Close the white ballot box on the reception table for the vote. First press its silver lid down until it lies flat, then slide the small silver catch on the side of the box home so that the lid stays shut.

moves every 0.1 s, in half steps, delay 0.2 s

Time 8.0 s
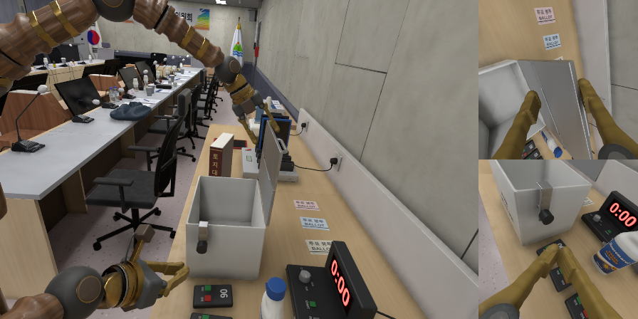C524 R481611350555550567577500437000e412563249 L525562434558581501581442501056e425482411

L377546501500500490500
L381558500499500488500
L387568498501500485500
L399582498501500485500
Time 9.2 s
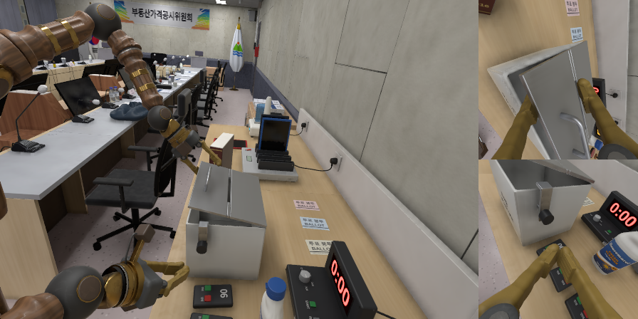C524 R481611350555550567577500437000e412563249 L486594433570572501572430501056e400493451

R509510512 L462506502
R519518522498498500500 L466510501
R527522531 L469522499e520526500
R531522538 L480536494e532542497
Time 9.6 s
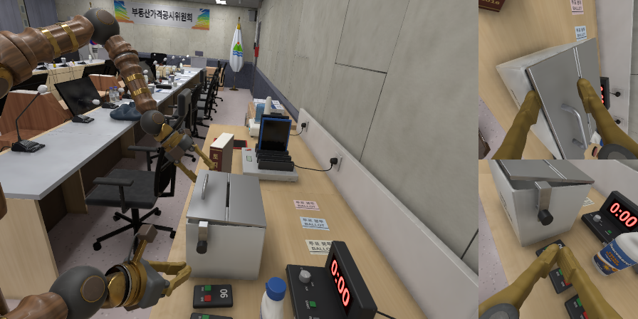C524 R482612351555550567577500437000e412563250 L480597433570571501571430501056e397496454

R530522543 L492548490e544554494
R523518548 L498552490
R513514550 L501548494
R502508545 L498538498
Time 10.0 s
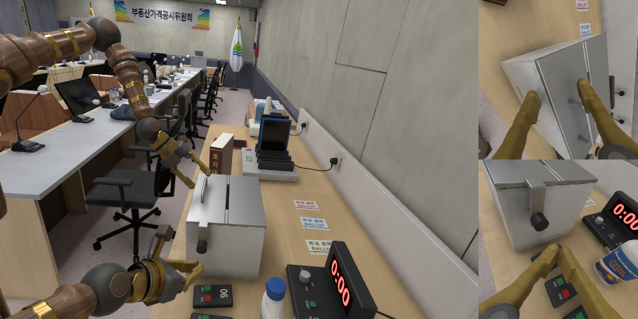C524 R488615356554550567578500437000e415561259 L478603431570572501572430501056e397501456

R493506534 L495530503
R488504521
L495520503
hold
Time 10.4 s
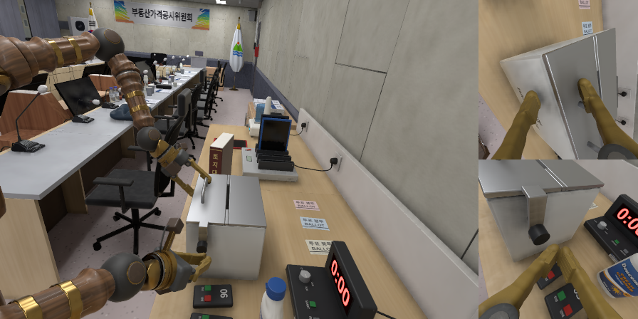C524 R491616363555550567578499437000e416560269 L479608430571570502570429501058e399508457

R484504503
L495518505500502510507
hold
hold
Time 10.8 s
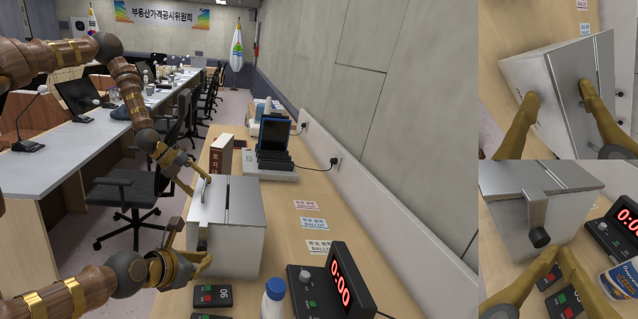C524 R491616364555550567578499437000e416559271 L479608430573568502568427502059e398510458

hold
hold
hold
hold
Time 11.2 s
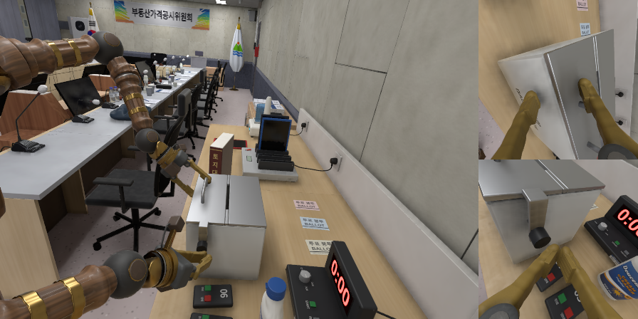C524 R491616364555550567578499437000e416559271 L479608430573568502568427502059e398510458

R488506503
R490506502
R490506502
hold
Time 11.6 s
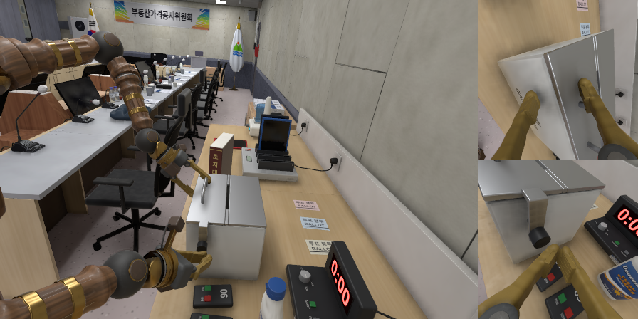C524 R492616364555550567578499437000e416559271 L479608430573568502568427502059e398510458

hold
hold
R484506510
R484506520
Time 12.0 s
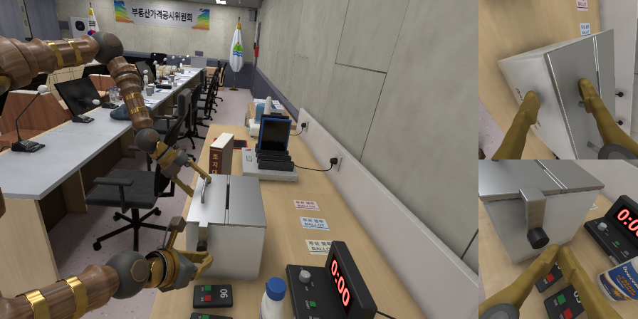C524 R492616364555550567578500437000e417559272 L479608430573568502568427502059e398510458

R482506531499498504500
R481504535
R482502537
R480502541
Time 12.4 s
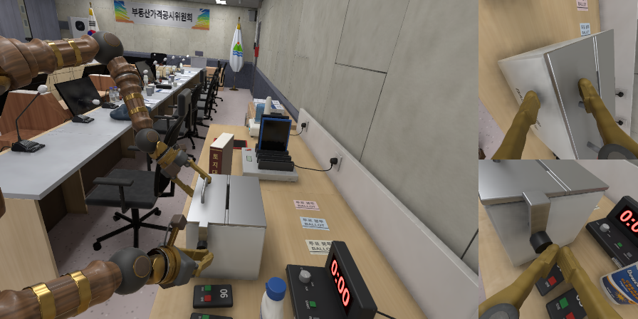C524 R492617366554550567578500437000e417559274 L479608430573568502568427502059e398510458

R479502546
R479502544
R478500540500500502500
R474500539 L493518504
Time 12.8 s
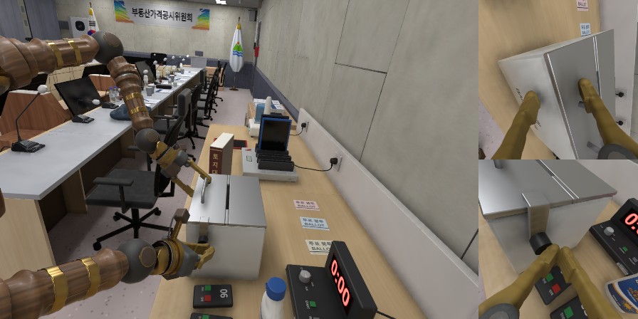C524 R492617371554551567578500438000e417557281 L479608430573568502568427502059e398510458

R469498538 L491518504
R465498534
hold
hold
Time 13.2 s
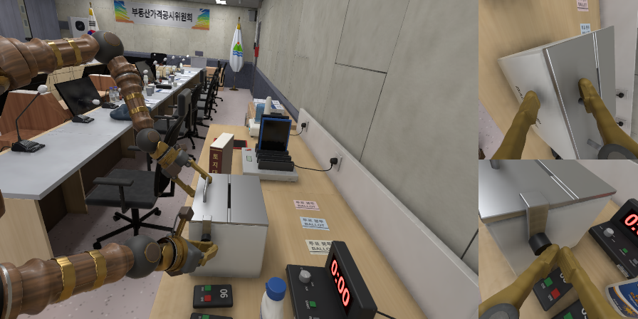C524 R494617373555551566577500436000e416555286 L480608430573569503569427502059e399510457

hold
hold
R460500515
R460500503 L490516500
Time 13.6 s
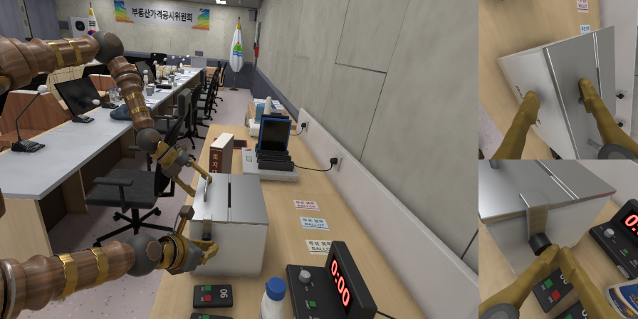C524 R494617374555551566577500436000e416555287 L480608431573569503569427503059e398510458

R458498477 L488508503
R458494448 L487496505
R461486415 L480472511
R462474394500500500500 L471446517502504508540e511434475
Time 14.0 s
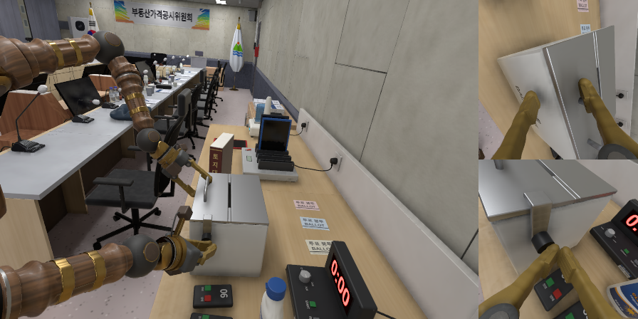C524 R492616373554551567578501437000e416556284 L480608431572569502569428503059e398510457

R451460398 L459424526501502504540e495418477
R442450413502500500540 L452412531502500500540
R446452432500500500540 L450424532502498500527
R454456451500500500540 L453438529e490434475
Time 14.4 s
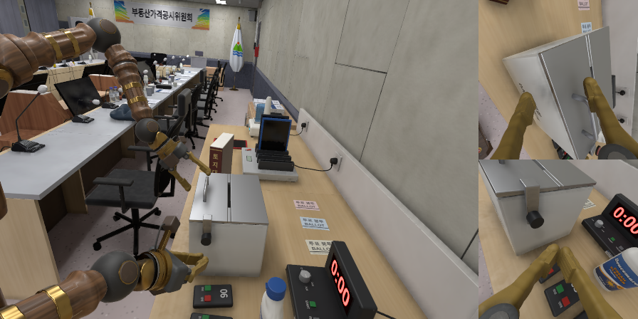C524 R489612357555551567577500437000e416560263 L476601432570572500572430501082e396502456

R462466469500498500540 L460454523e501450475
R471474482500498500540 L469468519
R480488492500498500540
R487494497500498500533
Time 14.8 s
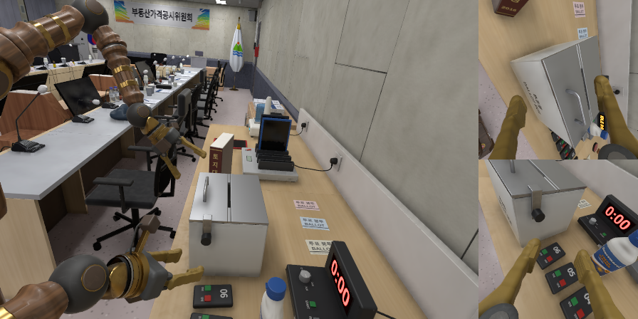C524 R483605349555550567577500436058e414559249 L470592436570571501571430501100e390490455

hold
hold
L493496504
hold
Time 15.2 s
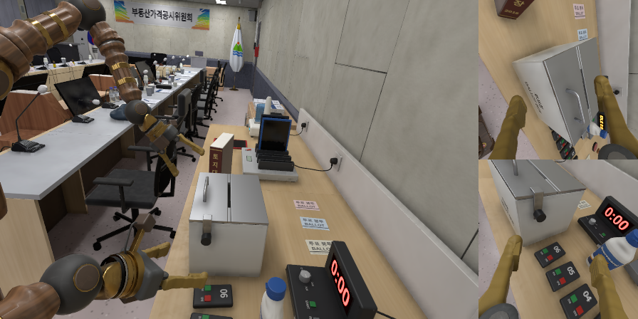C524 R482604348555550567578500437100e414558247 L469591436570572501572430501100e388488454

hold
hold
R490502502
R486500503 L493496506
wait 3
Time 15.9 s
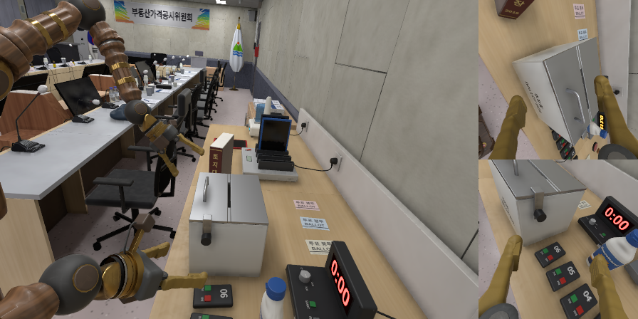C524 R481604348555550567578500437100e414558247 L469591436570572501572430501100e388488454

L495496505
hold
hold
hold
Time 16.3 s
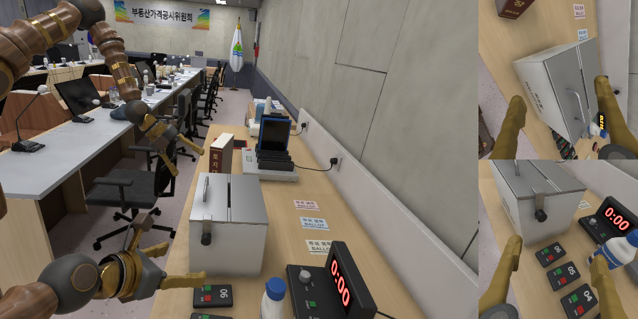C524 R481604348555550567578500437100e413558247 L469591436570572501572430501100e388488454

hold
hold
hold
hold
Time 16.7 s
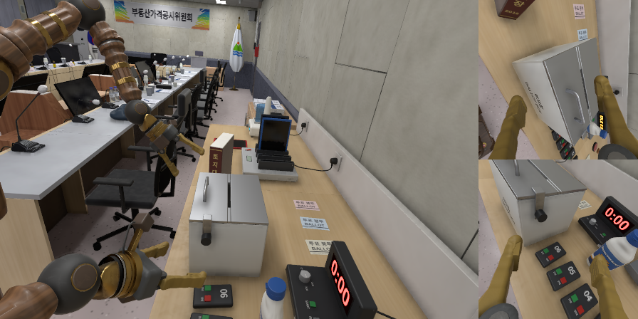C524 R481604348555550567578500437100e413558247 L469591436570572501572430501100e388488454

done
